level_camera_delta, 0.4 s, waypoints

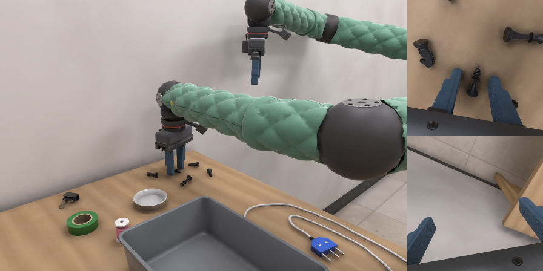R 166 169 1006, 0 100 0, -22 0 -98, 110. L -81 399 820, 0 100 0, -55 0 -84, 36. Camera 413, 0 34 94, 100 0 0

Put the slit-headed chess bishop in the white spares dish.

R500500500500500500500 L500501501500500500464
